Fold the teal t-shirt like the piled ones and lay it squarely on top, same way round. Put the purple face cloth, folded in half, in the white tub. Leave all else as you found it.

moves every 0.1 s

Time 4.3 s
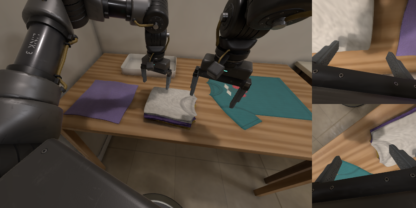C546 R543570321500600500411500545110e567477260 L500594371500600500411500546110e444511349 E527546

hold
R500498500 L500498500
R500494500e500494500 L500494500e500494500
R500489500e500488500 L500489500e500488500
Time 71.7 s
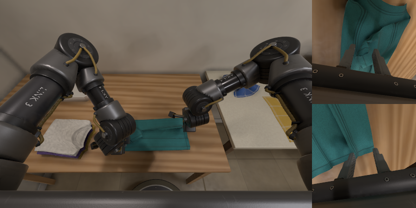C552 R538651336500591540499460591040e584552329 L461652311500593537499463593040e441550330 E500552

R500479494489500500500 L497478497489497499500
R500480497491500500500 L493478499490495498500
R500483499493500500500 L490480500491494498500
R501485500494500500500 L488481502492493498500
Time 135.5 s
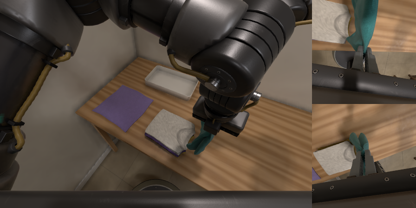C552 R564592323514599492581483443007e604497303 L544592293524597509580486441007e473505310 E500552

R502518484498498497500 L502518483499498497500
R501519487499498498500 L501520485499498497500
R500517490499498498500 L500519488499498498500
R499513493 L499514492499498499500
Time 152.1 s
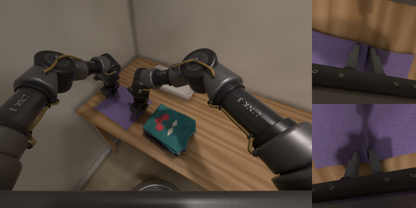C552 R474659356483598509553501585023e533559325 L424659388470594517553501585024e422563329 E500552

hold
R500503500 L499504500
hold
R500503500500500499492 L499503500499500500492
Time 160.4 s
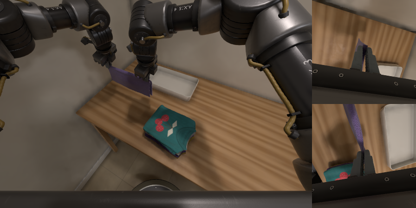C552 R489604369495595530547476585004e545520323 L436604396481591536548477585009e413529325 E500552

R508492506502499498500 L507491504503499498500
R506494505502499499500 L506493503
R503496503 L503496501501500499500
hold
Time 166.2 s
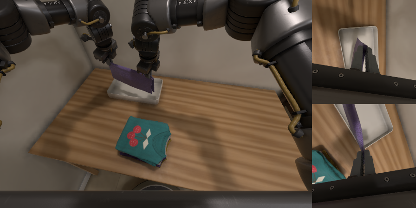C552 R491601371496595532546473585004e547517323 L438601397482591538547474584009e413526324 E500552

hold
hold
hold
hold
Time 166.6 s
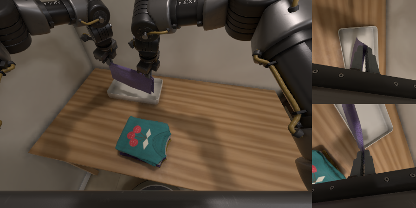C552 R491601371496595532546473585004e547517323 L438601397482591538547474584009e413526324 E500552

R501500504501500500500 L501500503501499500500
R502500508502499500500 L501500506502499500500
R502500512504498500500 L501500509503498500500
R502500514505497500500 L501500510504498500500
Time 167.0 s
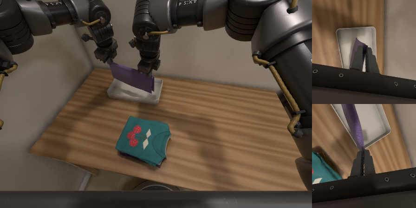C552 R492601374495594534544471585004e547518323 L438601399482590540546472584009e415527325 E500552

R502501516505497499500 L501501512505497500500
R503501518505497499500 L501502513505497500500
R503502519506497500500 L501502514506497500500
R504503521507496500500 L501502515506497500500
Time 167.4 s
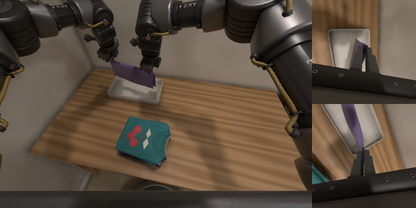C552 R493601381494591541540464585004e547519323 L438602405480587545542466584009e417529326 E500552

R503503522507496499500 L501503516507497500500
R503503523507496498500 L502504516507497499500
R503505523507497498500 L501505516507497498500
R503505524508497498500 L500505516507497498500
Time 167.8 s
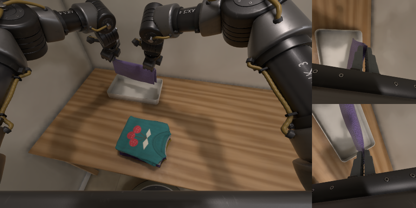C552 R494603391494587549534456583004e547522324 L439603412479582553538457582007e419532327 E500552

R503505523507497497500 L500505515506497498500
R503506524507496497500 L501506515506497497500
R503507525507496497500 L500506515507497497500
R503508526508497496500e495521504 L499508515508498497500
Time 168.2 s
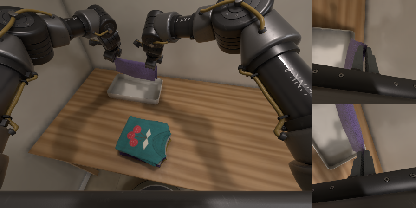C552 R495606401494582557528447580004e544527325 L439606418480578559532448579007e420537328 E500552

R502509526508497496500e496526505 L499510514508498496500
R502511524507497496500e495526504 L499511513508498496500
R502512521506498497500e495523502 L499512512507498497500
R502513518505498497500e495523501 L499513510505499497500
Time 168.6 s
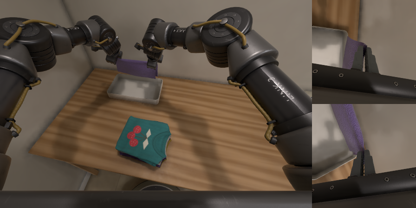C552 R496611411496576564522438575004e542538327 L438611424482572567527439574007e419542328 E500552

R502513513504499498500 L500513507503499498500
R502513509 L500512505502499499500
R501513505 L501513503
R501513503 L500513503
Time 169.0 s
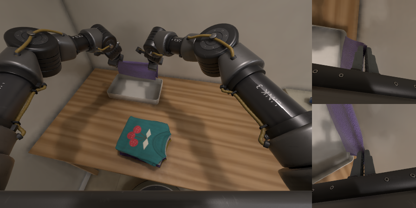C552 R497617416497574567520435573004e539545327 L439616427482571569525436573007e420547329 E500552

R500513502e502514501 L501514502
R501514501e502515502 L501514501
R502513501501500500500 L501512501
R501513500 L500513500
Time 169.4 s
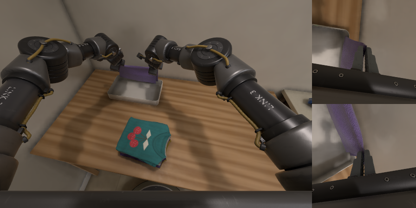C552 R497625416497574567520435573004e539553327 L439625427482571568525436573007e422553329 E500552

R500509501 L500509501
R500508500 L500508499
R500506498 L499506498
R499505496499500500500 L499505497
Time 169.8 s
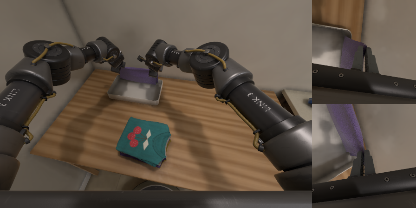C552 R497628416497574567520435573004e539555327 L439628427482571569525436572007e422555329 E500552

R499506495 L499506495499500500500
R499508494498499500500 L499507494498500500500
R499509494498499500500 L499509493497500501500
R499509493497500500500 L499510493497500501500
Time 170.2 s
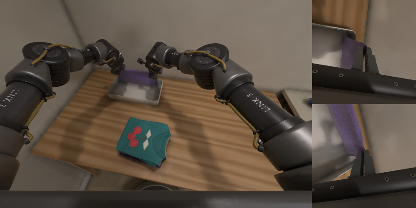C552 R496631414496576565520437575004e539557327 L438631425482572567525438574007e421556329 E500552

R499510492497500500500 L499510492497499501500
R498510491497500500500 L498510491497499500500
R498511490497500501500 L498511490496499500500
R498511489496499501500 L497511489496499501500
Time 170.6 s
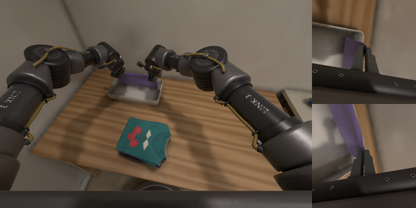C552 R496636411496579562520440578004e539558327 L437636421481575563525441577007e421558329 E500552

R499511488495499501500 L498511488496499501500
R498511488495499501500 L498511488495499501500
R498511488495500501500 L498511488495500501500
R498512487494500500500 L498512487495500501500
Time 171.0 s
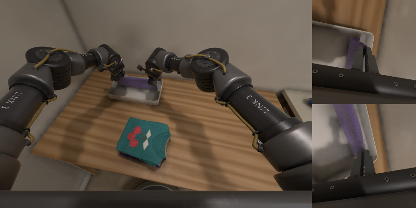C552 R495640406494582556521446582004e540560327 L437640417479579558525447581007e421560329 E500552

R497513486494499500500 L497513486494499501500
R497512486494499501500 L497512487494499501500
R498512487494499501500 L498511487494499501500
R498512487494500501500 L498511487494499501500
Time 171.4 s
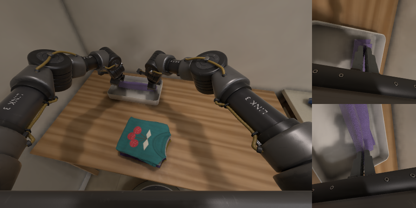C552 R494646400492587549520453586004e540562327 L436646411478583551524454585007e421561329 E500552

R498512487494500501500 L498512488494499501500
R498511487493499501500 L497512488494499501500
R498511488493499501500 L498512488494499501500
R498511489494500501500 L498510488494498501500
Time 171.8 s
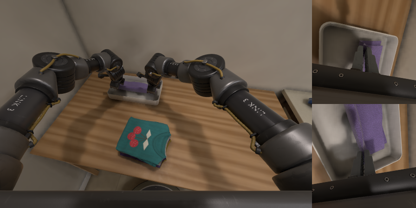C552 R493651395491591541520462590004e539564326 L435651406476587543524462589007e423564329 E500552

R498510489494500501500 L498510488494498501500
R498509489494499501500 L498509490494499501500
R499509489495499501500 L498509490495500501500
R499509490495500501500 L498508490495500501500
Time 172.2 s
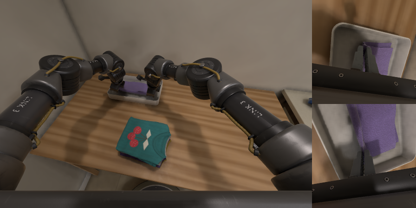C552 R492655390489594533520469593004e538566326 L434655401474590536523470593007e425566329 E500552

R499507492496500501500 L498507491496499501500
R498506492496500501500 L498506493497499501500
R499505493497500500500 L499506493497499501500
R499504494497499500500 L499505494497499500500
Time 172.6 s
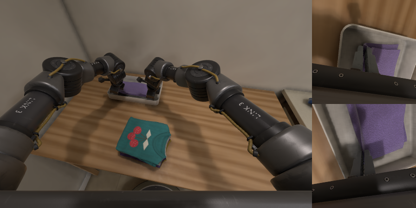C552 R491658387488595528520474594004e537568325 L433658398473591531522475594007e426567329 E500552

R500503496 L499503496498500500500
hold
hold
R500499500 L500499500
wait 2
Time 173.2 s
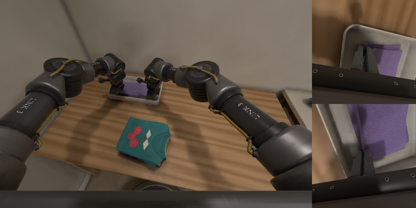C552 R491659386488596527520476595004e537568325 L433658397473592529522476595007e427568329 E500552

L500500500
R501500500500500500512 L501500501500500500509
hold
R501498500499501501520 L501498501500500500515
R500496500498500501500 L501496500499500500500
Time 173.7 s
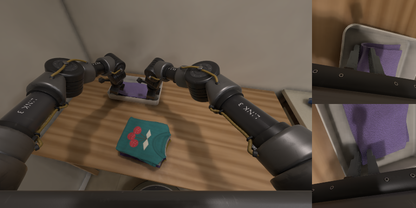C552 R491658386488596527520476595022e537568325 L433658397473592529522476595024e427568329 E500552

R500493500498500501504 L500494500
R500491499499500500500 L500491499
R500487499 L499486499499499501500
R500483498499500500500 L500482499498499501500
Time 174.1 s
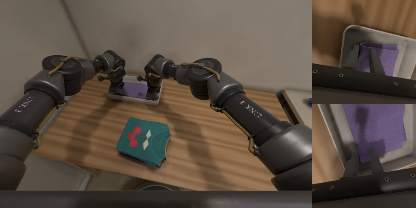C552 R491655386487596525520478595026e538566326 L433655397472592528522478595024e427565329 E500552

R500479498498500500508 L501479498498500500510
R501476498 L500476498
R499477498499500500508 L499477498500500500517
R500481498 L499482498
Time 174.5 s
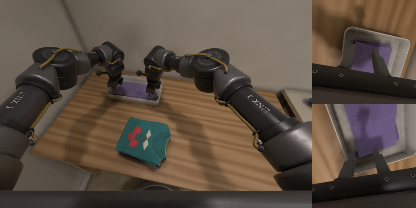C552 R491645386487596523520479596042e540559327 L433645397472592527522479595041e425559330 E500552

R500484498499500500508 L500484499499500499509
R500484499 L500484499498500498500
R499483497499500499509 L500483498499500498509
R499481497 L499481496499500498500
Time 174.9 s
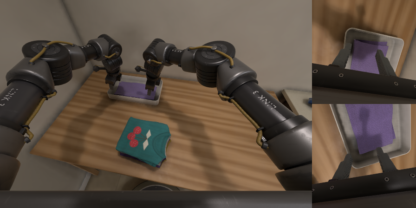C552 R491638385487597522520480596059e541554327 L433638396474593525521480596059e422554329 E500552

R499479496499500498509 L499479496499500498508
R500479496 L499478496499500497500
R500477496499500499507 L499478495499500497508e490483498
R501477495499500499500 L499476495499500497500e490476497
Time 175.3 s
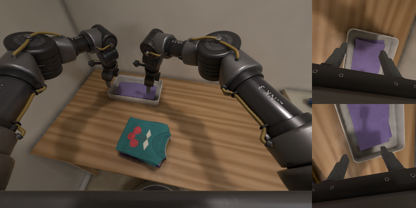C552 R491629383489597521520481596075e541548328 L432629394478594524520480596075e418548329 E500552

R502475494499500498508 L500475494499500498507e493475497
R506475493499500498500 L499474492499500498500e492474496
R508475491499500498506 L499475491498500497507e490475494
R512475490499500498500e513475500 L499475490498501497500e489475493
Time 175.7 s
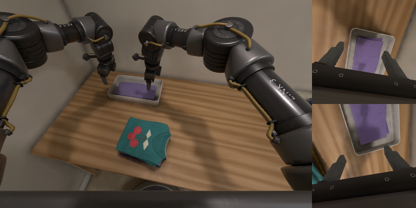C552 R493619380492598520519482596089e544540328 L432619391481595523520481596089e414537327 E500552

R515473489499500498507e516470499 L500474489499500497506e488473491
R519474488499500498500e518470497 L499474487499500497500e489472492
R521474486499500498505e520469496 L499474486499500497505e489473490
R523474486499501497500e520469494 L499474485499500497500e489473489
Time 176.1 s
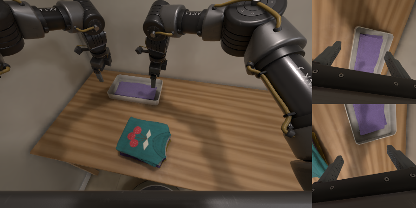C552 R500608375495598519519482597101e552527327 L432608386485596522520481596100e409526323 E500552

R524475485499501497504e521472494 L500475485498501497504e489476489
R525476485499500498500e522472492 L499475485498501497500e488478489
R526476485499500498500e523471491 L499476484499500497503e488480488
R527477485499500498500e522476490 L499478484499500497500e488482489
